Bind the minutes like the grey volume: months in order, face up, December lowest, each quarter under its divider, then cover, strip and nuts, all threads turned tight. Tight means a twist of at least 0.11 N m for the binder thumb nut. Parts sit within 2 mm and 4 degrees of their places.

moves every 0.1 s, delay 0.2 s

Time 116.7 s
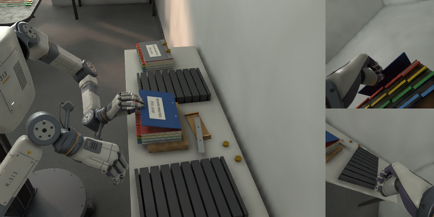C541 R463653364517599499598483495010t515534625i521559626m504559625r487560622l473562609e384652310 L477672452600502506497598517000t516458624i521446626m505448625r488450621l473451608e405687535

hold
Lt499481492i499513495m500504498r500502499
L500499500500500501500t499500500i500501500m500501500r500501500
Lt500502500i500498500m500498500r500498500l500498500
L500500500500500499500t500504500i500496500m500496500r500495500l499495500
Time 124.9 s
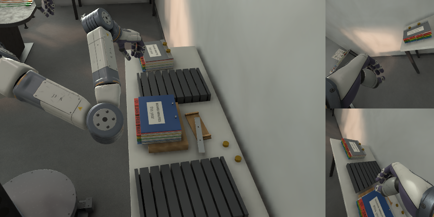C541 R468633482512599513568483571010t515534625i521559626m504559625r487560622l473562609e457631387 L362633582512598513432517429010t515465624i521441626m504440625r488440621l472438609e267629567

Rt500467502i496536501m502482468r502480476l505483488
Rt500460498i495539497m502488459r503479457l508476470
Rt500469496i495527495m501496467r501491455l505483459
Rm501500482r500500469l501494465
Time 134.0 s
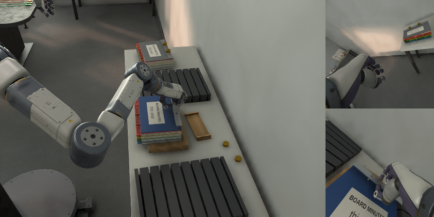C541 R510676457521598499596480521007t518531607i518561609m506545563r490543556l478542551e448637373 L362633582512599513432517429010t515465624i521441626m504440625r488440621l472438609e267629567

hold
Rt498504498i503489493
hold
hold
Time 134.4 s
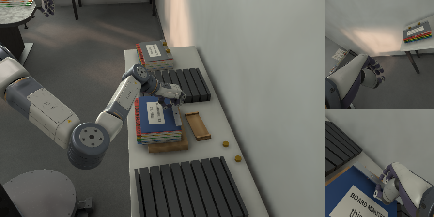C541 R509676457523597499595477522008t518531607i518561609m506545563r490543556l478542551e447637372 L362633582512599513432517429010t515465624i521441626m504440625r488440621l472438609e267629567

R500501500501501500500
R500502500501501501500
R500504500
R500504500500501501500
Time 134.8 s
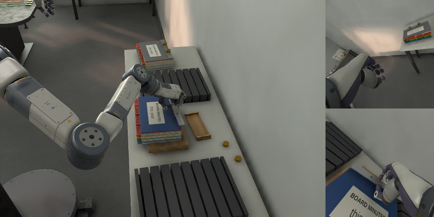C541 R509677457523597500595477522008t517530607i520561609m506545563r490543556l478542551e447637372 L362633582512599513432517429010t515465624i521441626m504440625r488440621l472438609e267629567

R500504500500501501500
R500504500500500502500
R500505500500500503500
R500506500499500504500
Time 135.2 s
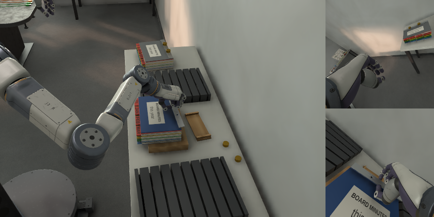C541 R509678457522598500596479520008t517530607i520561609m506545563r490543556l478542551e447638372 L362633582512599513432517429010t515465624i521441626m504440625r488440621l472438609e267629567

R500507500499500504500
R500507500499500504500
R500507500
hold
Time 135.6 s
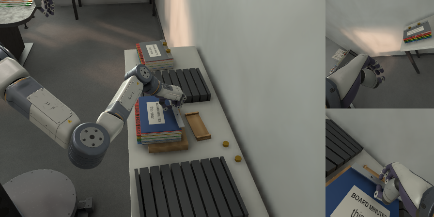C541 R509678457518598500596483521007t517531606i520562609m506545563r490543556l478542551e447638373 L362633582512598513432517429010t515465624i521441626m504440625r488440621l472438609e267629567

R500507500
hold
hold
R500501500
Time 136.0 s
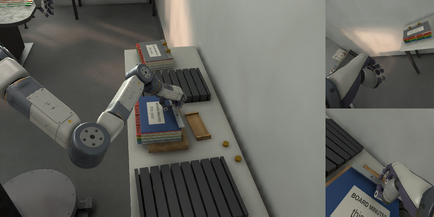C541 R509679457517599500597484521007t516531605i520562609m506545563r490543556l478542551e448638373 L362633582512598513432517429010t515465624i521441626m504440625r488440621l472438609e267629567

R500496500t501503500i500489494
R500495500500504498500
R499496500501507495500
R499498500501508494500
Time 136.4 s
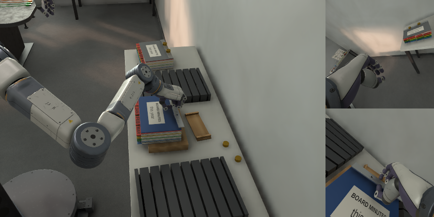C541 R509678457516599499597484520007t517531607i519561609m506545563r490543556l478542551e448638374 L362633582512599513432517429010t515465624i521441626m504440625r488440621l472438609e267629567

R499499500500506496500
hold
R500500500500501499500
hold
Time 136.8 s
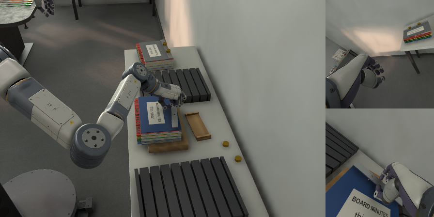C541 R509677457522597498597478511008t518530608i518561609m506545563r490543556l478542551e447640375 L362633582512599513432517429010t515465624i521441626m504440625r488440621l472438609e267629567

hold
R500499500
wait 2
R500500500500498501500
R501500500499496503500t499505497
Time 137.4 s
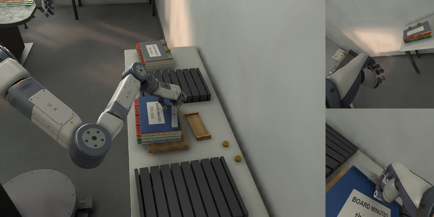C541 R509677457523597498597477511008t518530608i518561609m506545563r490543556l478542551e447641375 L362633582512599513432517429010t515465624i521441626m504440625r488440621l472438609e267629567

R501500500499495505500
R501500501500495505500
R501500501500495505500
R500499500500495504500
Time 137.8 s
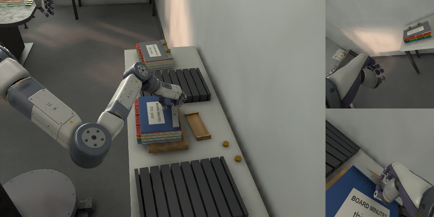C541 R509677457519598498597481515008t517530607i518561609m506545563r490543556l478542551e448639375 L362633582512599513432517429010t515465624i521441626m504440625r488440621l472438609e267629567

R500499500500496503500
R500500500500497502500
hold
hold
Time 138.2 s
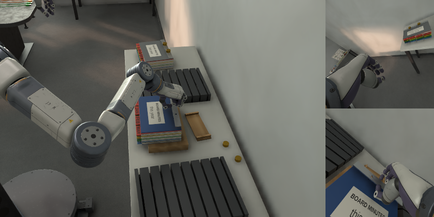C541 R509677457514599499597487521008t517530607i518561609m506545563r490543556l478542551e448637374 L362633582512599513432517429010t515465624i521441626m504440625r488440621l472438609e267629567

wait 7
R500501500
R499502500
R499503500
R500503500
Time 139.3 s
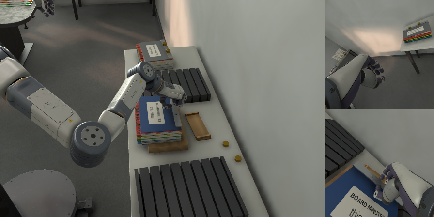C541 R509677457513599500597487523008t517530607i518561609m506545563r490543556l478542551e448637374 L362633582512599513432517429010t515465624i521441626m504440625r488440621l472438609e267629567

R500503500
R500503500
hold
hold
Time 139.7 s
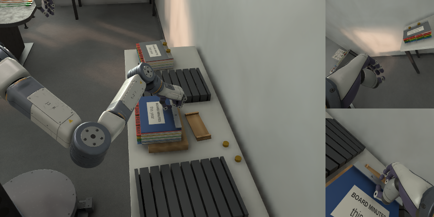C541 R509678457513599500597488523008t517530607i518561609m506545563r490543556l478542551e448638374 L362633582512599513432517429010t515465624i521441626m504440625r488440621l472438609e267629567

hold
R500501499
R500502499
R501503500
R500503500
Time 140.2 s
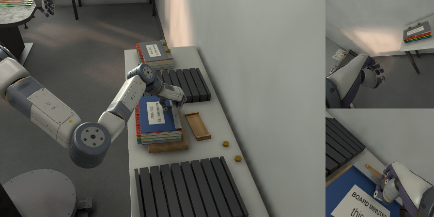C541 R509679457513599500597488523008t517530607i518561609m506545563r490543556l478542551e448638374 L362633582512599513432517429010t515465624i521441626m504440625r488440621l472438609e267629567

R500502500
Rt498505497
R500500500
hold
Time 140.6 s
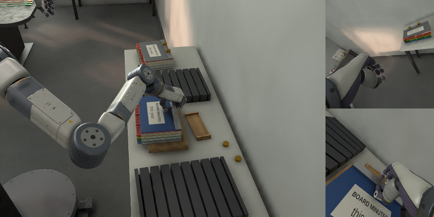C541 R509680457513599500597487523008t517530607i518561609m506545563r490543556l478542551e448638374 L362633582512599513432517429010t515465624i521441626m504440625r488440621l472438609e267629567

hold
Rt499503498i501495497
Rt501500500i500499500
Rt500498500i500502500
Rt500495501i500504500
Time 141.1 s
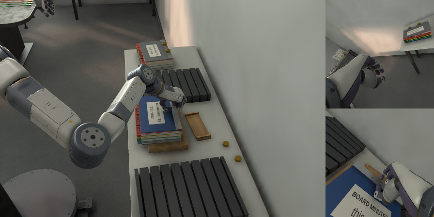C541 R509680457513599500597487523008t517530607i518561609m506545563r490543556l478542551e448638374 L362633582512599513432517429010t515465624i521441626m504440625r488440621l472438609e267629567

Rt499490500i499511499m500499503r500499502l500499501
Rt499491500i499509499m500500506r500500504l501498505
Rt499497499i499505499m500498507r500499504l500499503
Rt500501499m500500506r500497504l501498504
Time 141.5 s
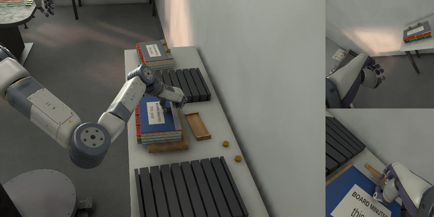C541 R509680457513599500597487523015t517525608i518566609m506544564r490543557l478542551e448638374 L362633582512599513432517429010t515465624i521441626m504440625r488440621l472438609e267629567

Rm500500505r500498504l501498503
R500501500r500499505
R500500500m500500502l500500502
Rm500500501r500500502
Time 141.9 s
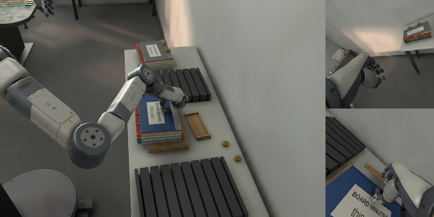C541 R509680457513599500597487523020t517522607i517571608m506543572r490540562l479539556e448638374 L362633582512599513432517429010t515465624i521441626m504440625r488440621l472438609e267629567

R505494496m500500501r500500501l500500501
R515485489l500500501e504485495
R527483480502506501500e504484495
R537491473505516503500e503492499
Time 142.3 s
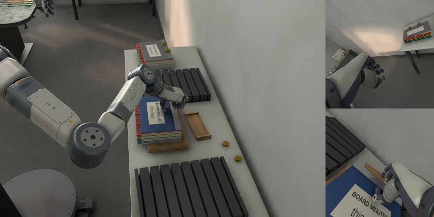C541 R510680457513599500597488523020t517522607i517571608m506544574r490540565l478539558e448638373 L362633582512599513432517429010t515465624i521441626m504440625r488440621l472438609e267629567

R542501469508524503500
R544506467509527502500
R543510467509528501500
R543512467509528500500
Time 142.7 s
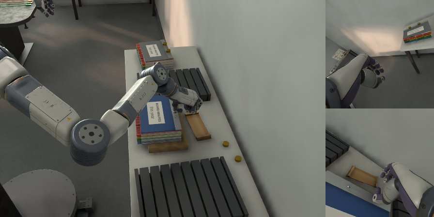C541 R523676446510599504599490503020t517522607i517571608m506544574r490540566l478539559e449634372 L362633582512598513432517429010t515465624i521441626m504440625r488440621l472438609e267629567

R542514468509528499500
R541515469509528498500
R541517469508528498500
R541519469508528497500
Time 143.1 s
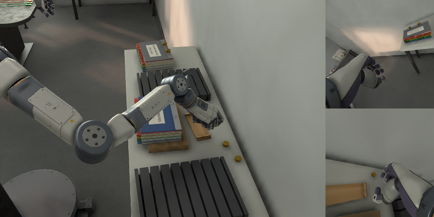C541 R540680433513598513593493464020t517522607i517571608m506544574r490540566l478539559e450639378 L362633582512598513432517429010t515465624i521441626m504440625r488440621l472438609e267629567

R540521470508528495500
R539523471507528494500
R532523476505521495500
R521520485502511497500
